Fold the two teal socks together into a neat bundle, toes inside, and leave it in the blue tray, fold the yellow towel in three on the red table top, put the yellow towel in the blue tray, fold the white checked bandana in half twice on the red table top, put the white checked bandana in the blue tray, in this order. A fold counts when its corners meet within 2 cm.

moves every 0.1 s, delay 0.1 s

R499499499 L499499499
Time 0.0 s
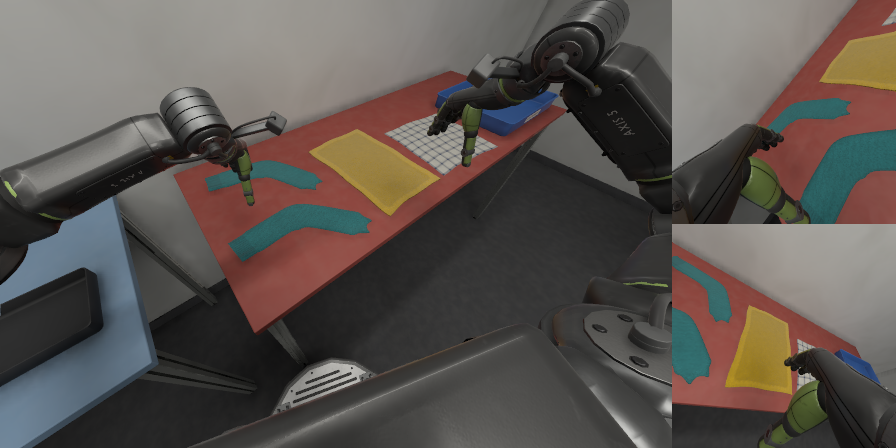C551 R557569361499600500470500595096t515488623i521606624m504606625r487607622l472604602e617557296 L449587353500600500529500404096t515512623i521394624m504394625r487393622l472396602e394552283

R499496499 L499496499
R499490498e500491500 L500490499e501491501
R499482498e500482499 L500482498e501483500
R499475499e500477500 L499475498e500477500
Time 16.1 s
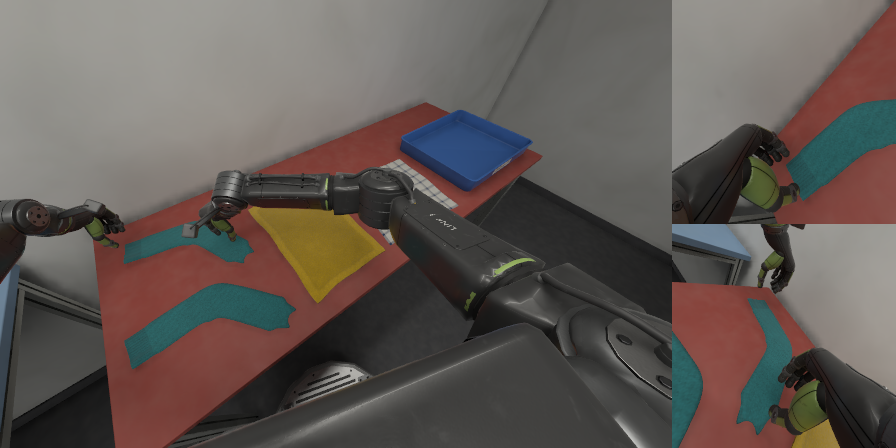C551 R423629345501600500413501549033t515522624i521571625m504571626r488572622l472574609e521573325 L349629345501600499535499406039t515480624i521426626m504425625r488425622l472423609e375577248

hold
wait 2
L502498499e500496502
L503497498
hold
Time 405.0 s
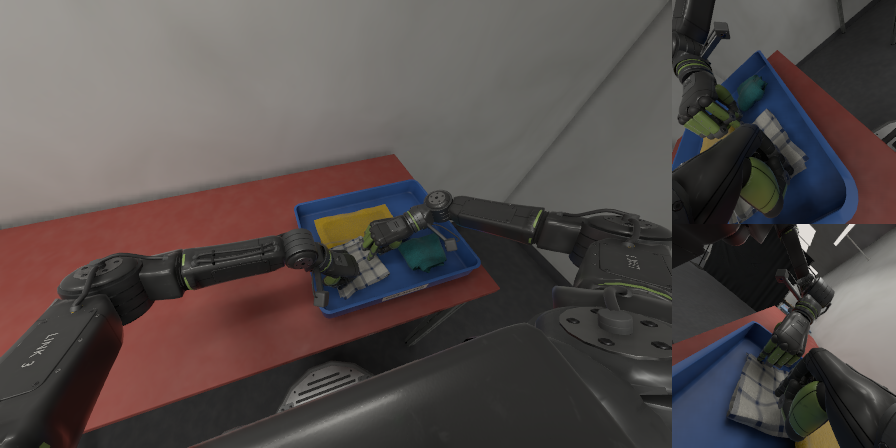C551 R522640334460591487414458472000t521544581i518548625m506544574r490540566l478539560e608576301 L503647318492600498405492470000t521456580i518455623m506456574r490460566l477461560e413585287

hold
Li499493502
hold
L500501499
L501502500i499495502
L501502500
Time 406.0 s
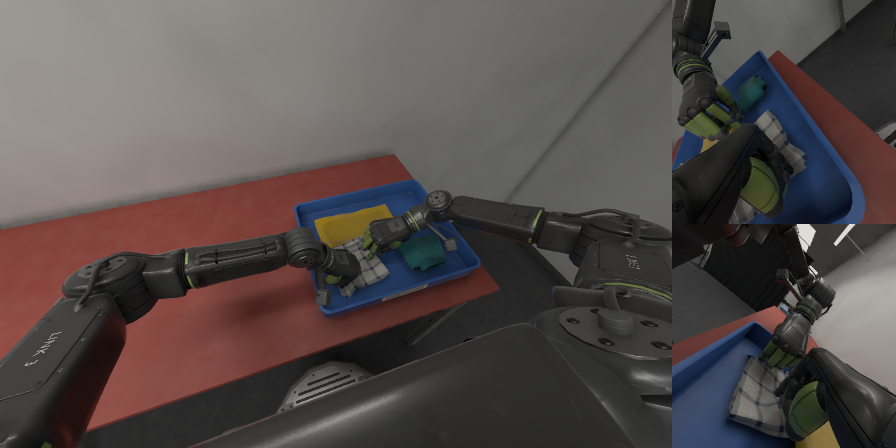C551 R522640334460591487414458472000t521544581i518548625m506544574r490540566l478539560e608576301 L504647319492600498405492470000t521456580i518455623m506456574r490460566l477461560e414585287

Li498491503
Li498493502
Li499496501
R499503498 Li499497501
R498511497
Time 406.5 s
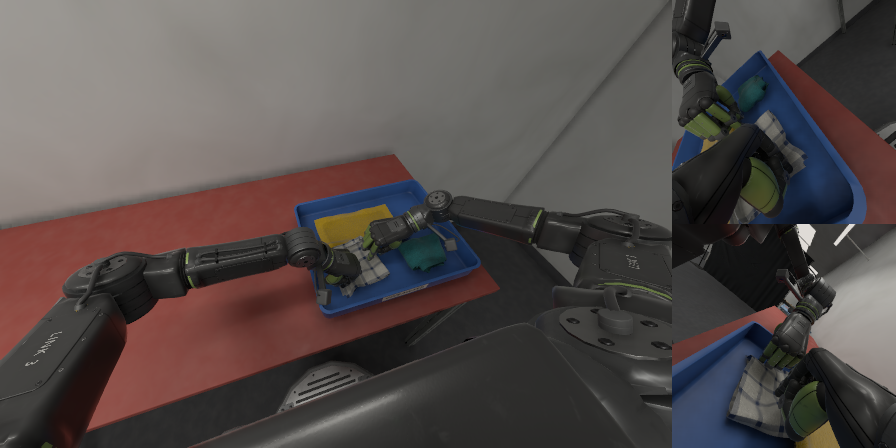C551 R522641334460591487414458472000t521544581i518548625m506544574r490540566l478539560e608577301 L504647319492600498405492470000t521456580i518453623m506456574r490460566l477461560e414585287

R497515496 L499502498i499499501
R497514496 Li500501500
R497510497 Li500503499
Li500504499
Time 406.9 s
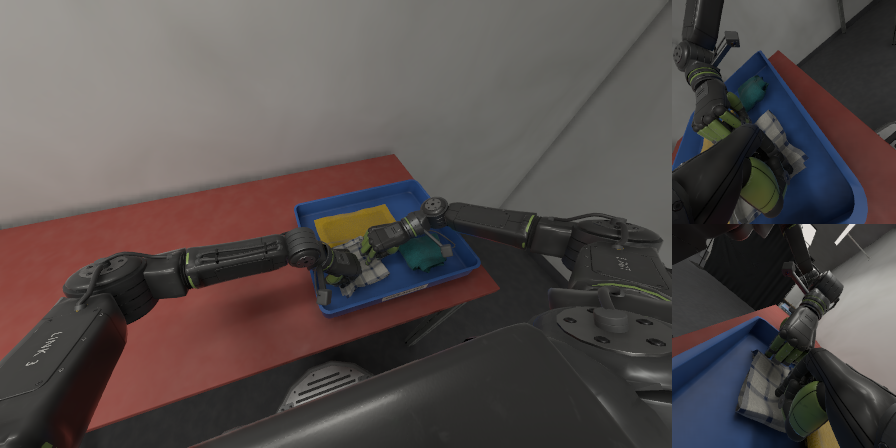C551 R521647333460591487414458472000t521544581i518548625m506544574r490540566l478539560e606580301 L504647319492600498405492470000t521456580i518455623m506456574r490460566l477461560e414585287

Li500503499
Li500502499
Li500501499
hold
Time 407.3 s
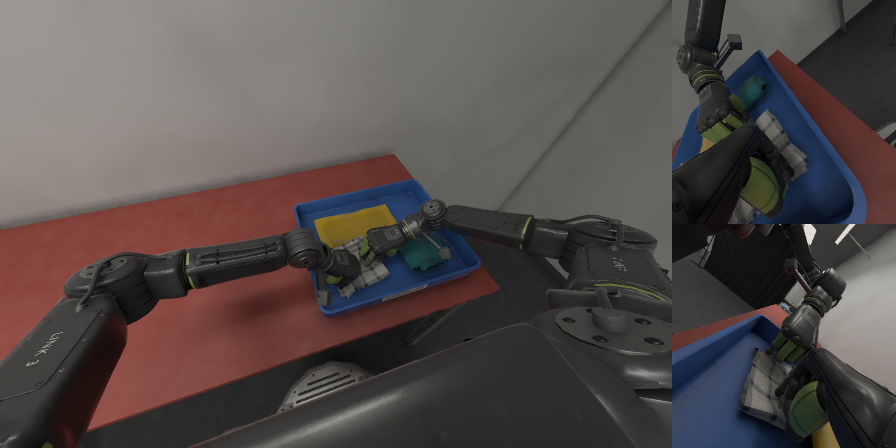C551 R521647333460591487414458472000t521544581i518548625m506544574r490540566l478539560e606580301 L504648318492600498405491470000t521456580i519460621m506456574r490460566l477461560e414585287

L499501499
R500499499
L500500499
R500500499 L501500499
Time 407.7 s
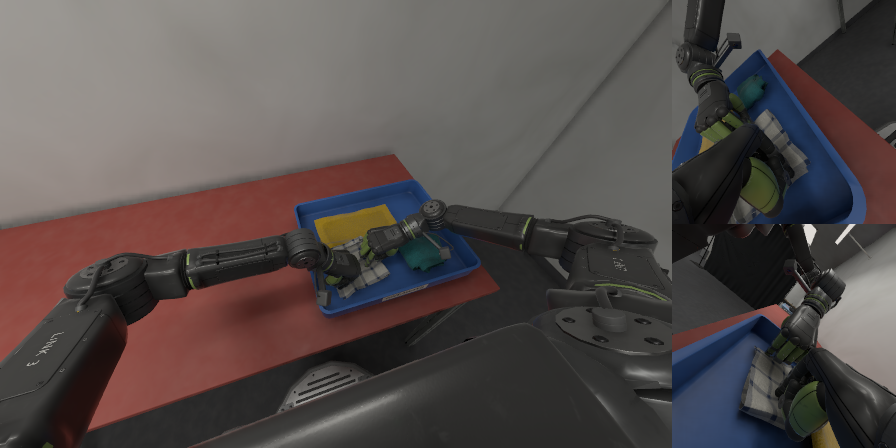C551 R521647333460591487414458472000t521544581i518548625m506544574r490540566l478539560e606580301 L504648318492600498405491470000t521456580i519461620m506456574r490460566l477461560e414585287

L501500500
L501501500
R500500499 L501500500
L501500500
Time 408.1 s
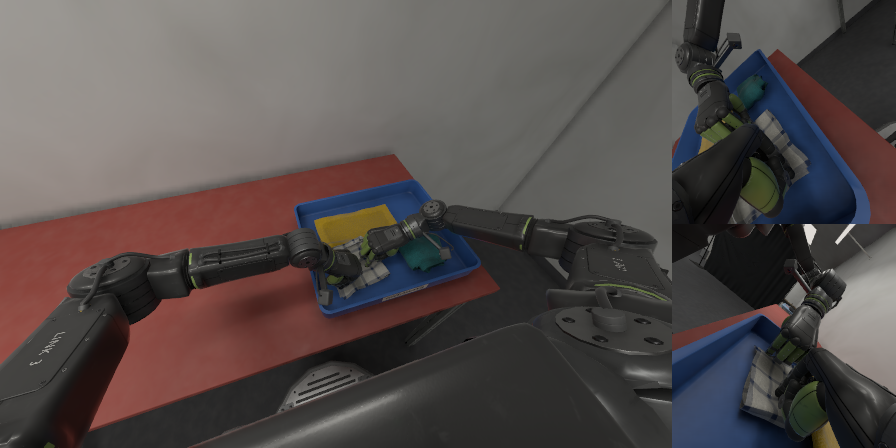C551 R521648333460591487414458472000t521544581i518548625m506544574r490540566l478539560e606580301 L505648319492600497405491470000t521456580i519463619m506456574r490460566l477461560e415586287

L501501500
L501501500
hold
R500499499 L500500499
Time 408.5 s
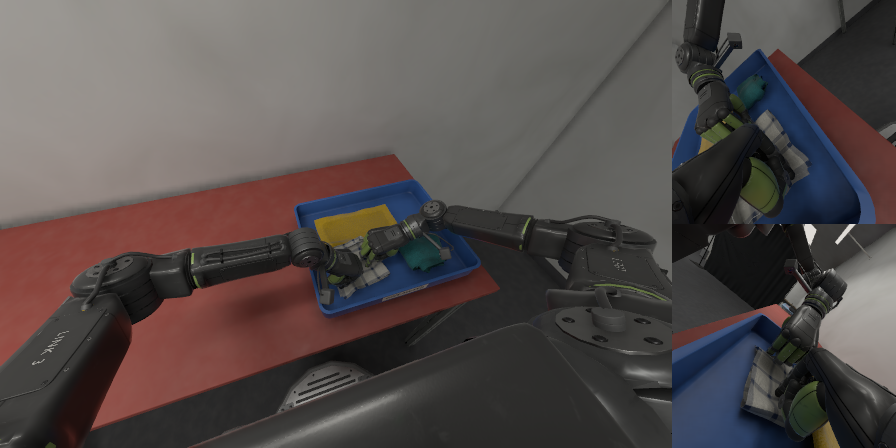C551 R521648333460591487414458472000t521544581i518548625m506544574r490540566l478539560e606580301 L505649319492600497405491470000t521456580i520464619m506456574r490460566l477461560e415586288

Li499495503
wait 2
Li499494503
R499500499
Li499493503
hold
L500500498i498493504
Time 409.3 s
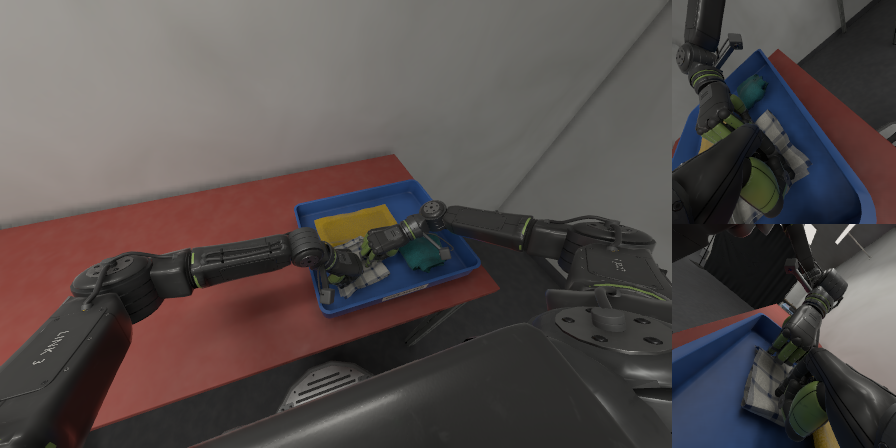C551 R521648333460591487414458472000t521544581i518548625m506544574r490540566l478539560e606581301 L505649319492600497405491470000t521456580i519463619m506456574r490460566l477461560e416586288

R499500499
R500500500 L500500499
R502499501 Li499495502
R504499502
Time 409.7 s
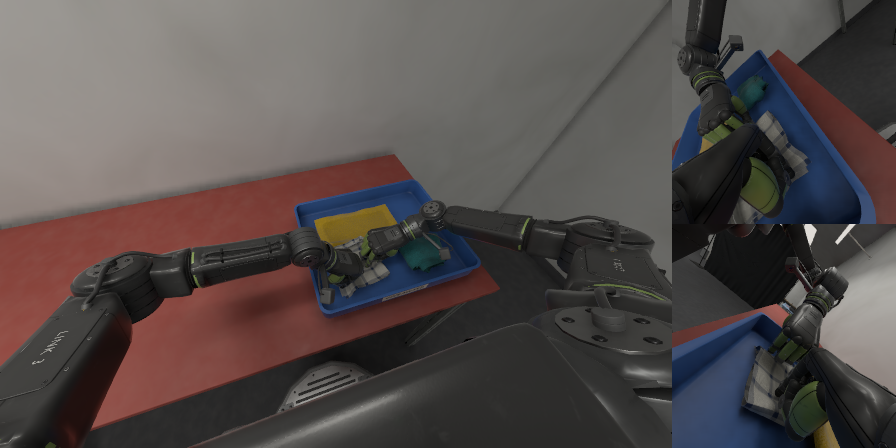C551 R522648334460591487414458472000t521544581i518548625m506544574r490540566l478539560e606581302 L505648319492600498405491470000t521456580i519462621m506456574r490460566l477461560e416585288

R504500502i499500500 L500501499i499494502
R503500501 Li498492503
R503500501 L499500498
R504500502
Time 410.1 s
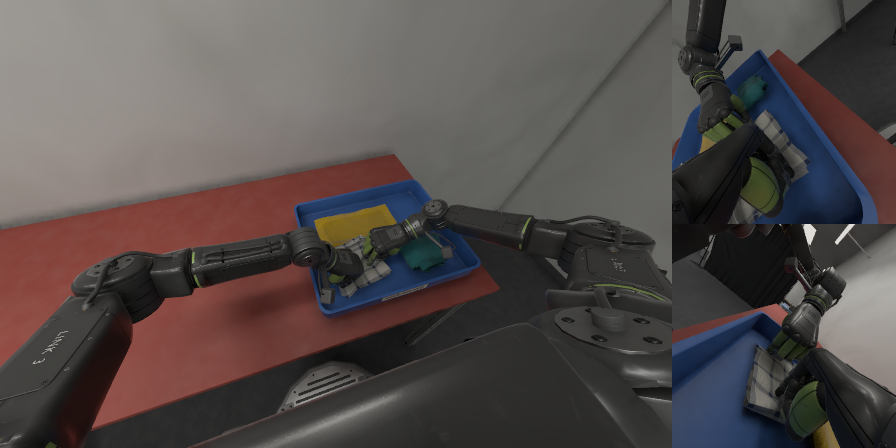C551 R523649335460591487414458472000t521544581i517549625m506544574r490540566l478539560e606581301 L505648319492600498405491470000t521456580i519460620m506456574r490460566l477461560e416585288

R504500502 L500500499
R503500502 Li499495503
R503500502i500498499 Li499496502
R503500501
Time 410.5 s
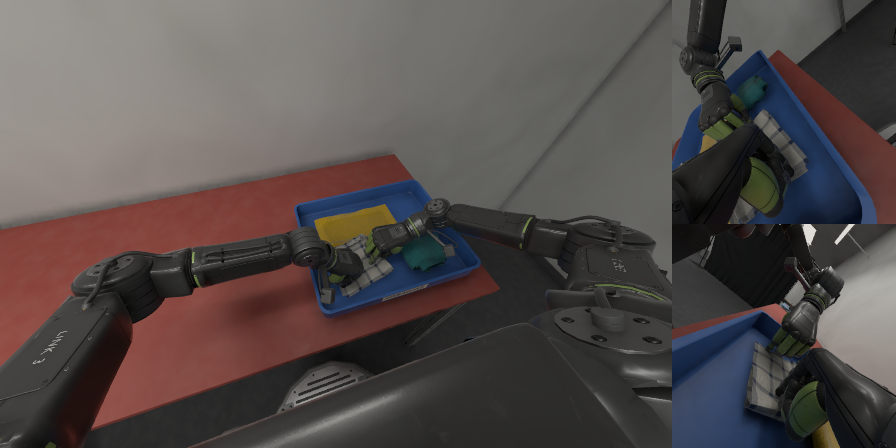C551 R525649336460591487414458472000t521544581i517550625m506544574r490540566l478539560e606581302 L506648319492600498405491470000t521456580i519460621m506456574r490460566l477461560e416585288

hold
Ri500497499
Ri501496499 Li499496502
Ri501495499 Li499497502
Li499497501
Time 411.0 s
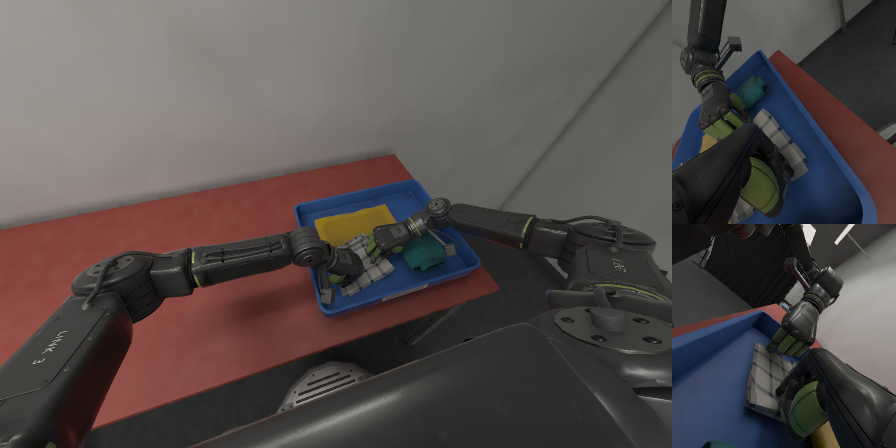C551 R526649336460591487414458472000t521544581i517549625m506544574r490540566l478539560e606581301 L506648319492600498405491470000t521456580i519460621m506456574r490460566l477461560e416585288

Li499497501
Ri500497499
R499494498 L496492498
R498483496501501499500 L492478497
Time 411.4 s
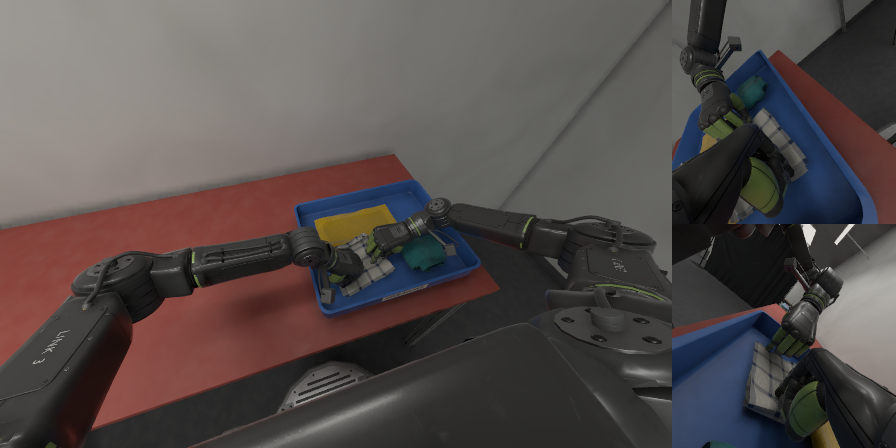C551 R526649336460591487414458472000t521544581i517547624m506544574r490540566l478539560e606580301 L505648319492600497405491470000t521456580i519459621m506456574r490460566l477461560e415585288

R495473492502501496500i500499500 L486465500500500499500i499497502
R491470487503500491500i500502501 L478458504501500498500i499496502
R487474482504500487500 L472460509501500497500i499496502
R486480479504500486500 L469468515501500496500
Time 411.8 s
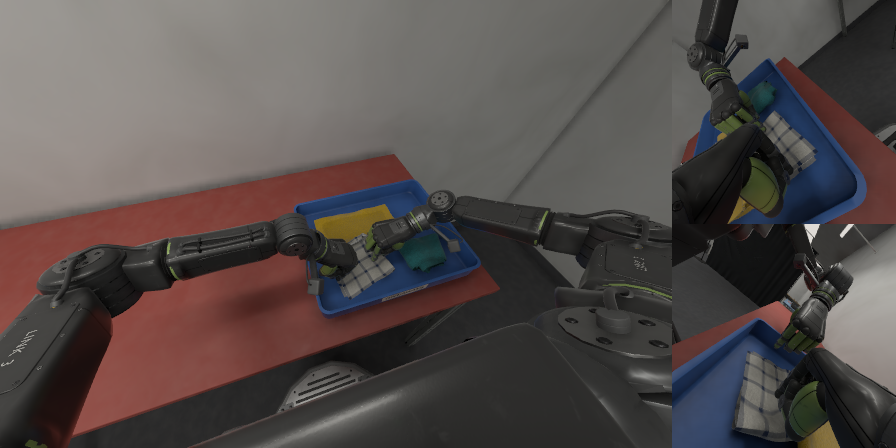C551 R523638332469595490410467471000t521544581i518547624m506544574r490540566l478539560e610572300 L498633320494600499405494470000t521456580i518454624m506456574r490460566l477461560e405577286

R487487481504500488500 L472477517501500496500
R490493485503500490500 L477485515501500496500
R494496489502500494500 L485493510
L494497504
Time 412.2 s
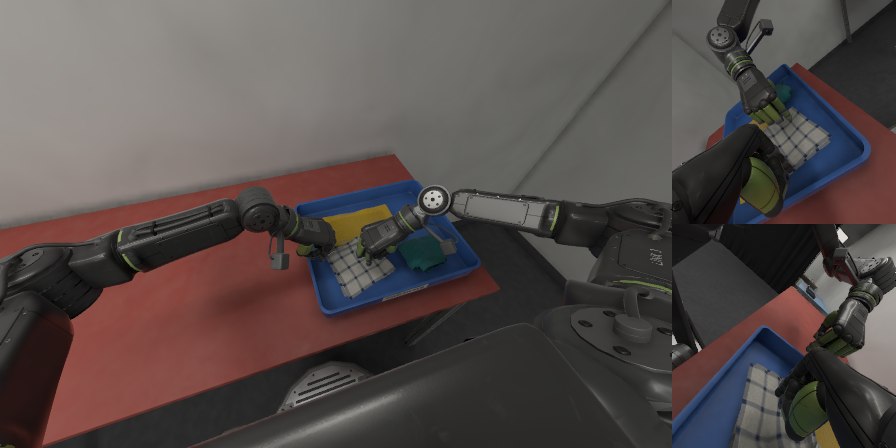C551 R520634326486599496406485470000t521544581i518548625m506544574r490540566l478539560e611569302 L487624328500600500405500470000t521456580i517452625m506456574r490460566l477461560e399574283

hold
L500499498
hold
R502500499 L501501497500497499500
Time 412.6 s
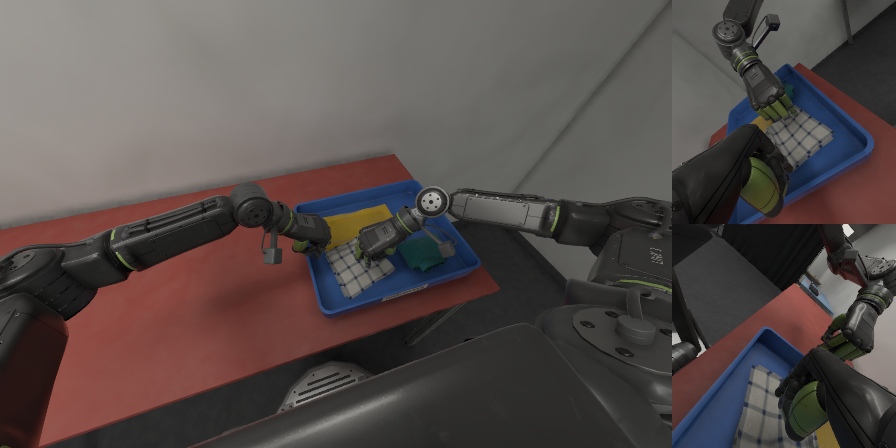C551 R519634325486599496406486470000t521544581i518548625m506544574r490540566l478539560e610569301 L487624328500600500405500470000t521456580i517452625m506456574r490460566l477461560e398574283

R509503500499500501500 L505503496499492498500
R516506502 L509505494497487498500
R520507503499500502500 L511506493496484498500e503504501
R521507503499500502500 L512507492496483497500
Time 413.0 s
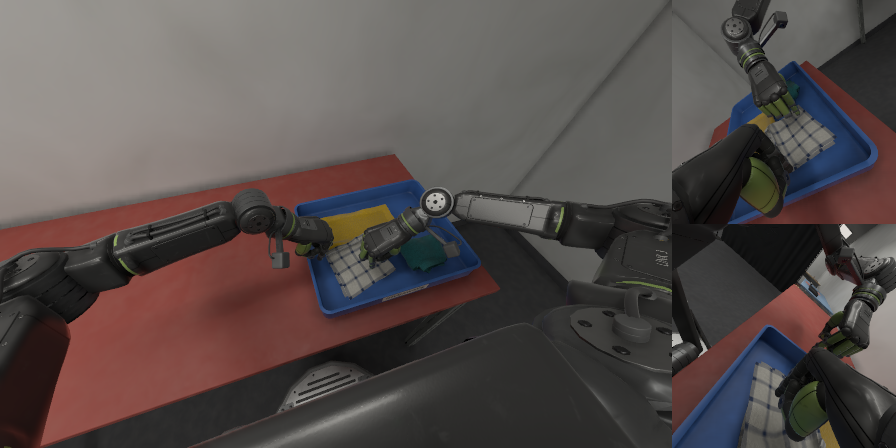C551 R524636326485599495406484470000t521544581i518548625m506544574r490540566l478539560e613568298 L490626327502600497410501456000t521456580i517452625m506456574r490460566l477461560e399576283

R521508502499500502500 L513507492496482497500
R520508502500500502500 L513508491496482497500
R518507502500500502500 L512509491497482497500
R514504502 L511512490497482497500
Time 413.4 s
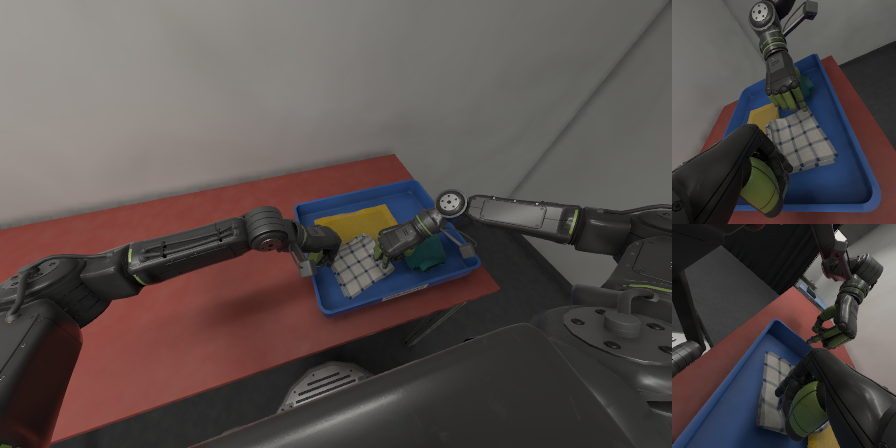C551 R533640327481598494407480470000t521544581i518548625m506544574r490540566l478539560e615567295 L496630323508599492425501434000t521456580i517452625m506456574r490460566l477461560e402582282

R507502500 L510516489497482497500
R502500499500500500500 L509519488497482497500
L508521488498483497500
L507521489499487497500
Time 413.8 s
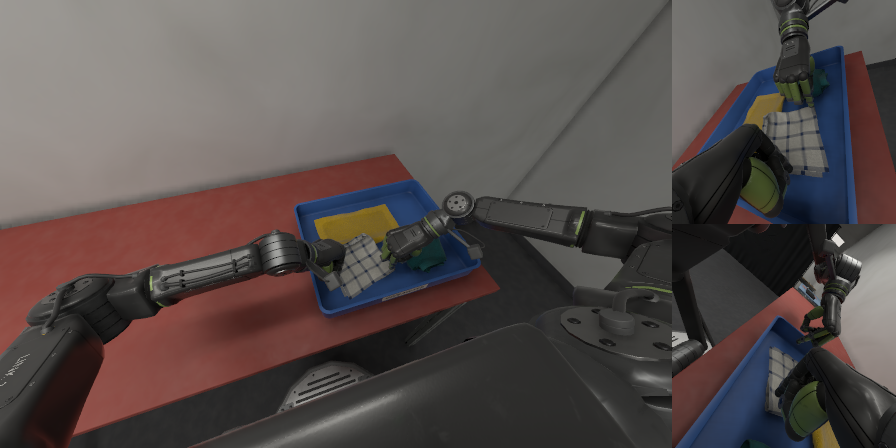C551 R536641328480598494407479470000t521544581i518548625m506544574r490540566l478539560e616567294 L500637319515598490446500416000t521456580i517452625m506456574r490460566l477461560e406593278

L505521491499493498500
L503517495499497499500
L500508498500499500500
L499501498
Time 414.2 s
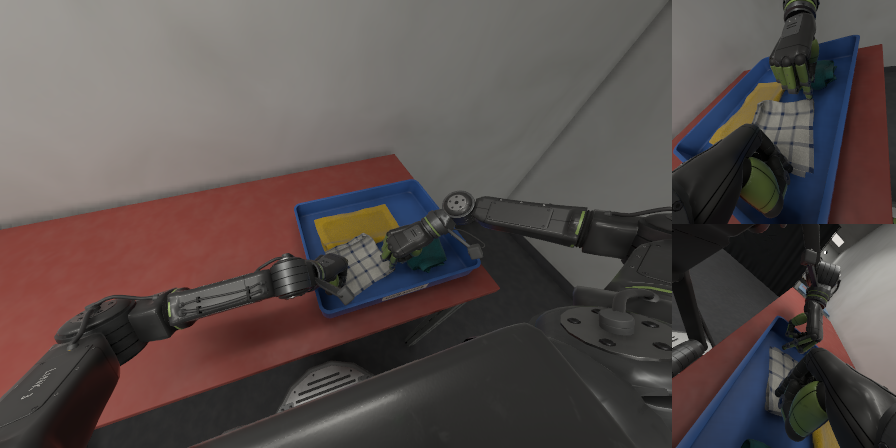C551 R536641328480598494407479470000t521544581i518548625m506544574r490540566l478539560e616567294 L503645316519598490454500411000t521456580i517452625m506456574r490460566l477461560e408599274

hold
R499499499
Ri501504501m500498502r500499503l501500503
Rm499501505r500501504l501501504
Ri501504501r499501505l499500504
